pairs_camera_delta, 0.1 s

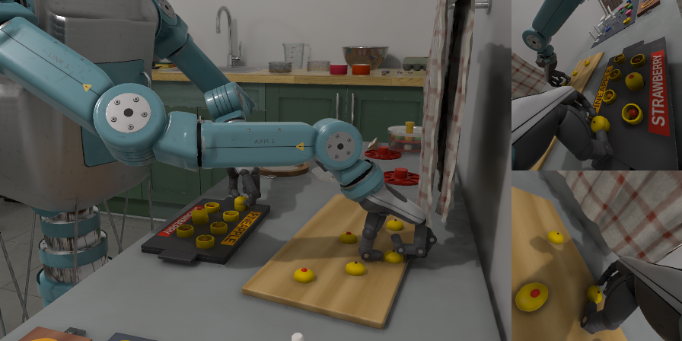R 217 144 729, 1 96 27, 100 -1 -1, 22, tips 17 21 107, 17 73 108, 6 43 74. L -26 69 945, 1 96 27, -50 -23 84, 17, tips 17 -23 106, 17 -67 108, 7 -43 71. Base. Camera 346, -1 -96 -27

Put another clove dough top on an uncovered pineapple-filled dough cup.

R: position x=+0 y=+2 z=+1 grip=-4 thumb thumb_x=+0 thumb_y=+2 thumb_z=+0 index index_x=+0 index_y=-5 index_z=+0 middle middle_x=+0 middle_y=+0 middle_z=+0 | L: position x=+0 y=-6 z=-2 grip=+10 thumb thumb_x=-1 thumb_y=+8 thumb_z=+3 index index_x=-2 index_y=-10 index_z=+1 middle middle_x=+0 middle_y=+0 middle_z=+1 | base forward=+0 left=+0 turn_left=+0.0
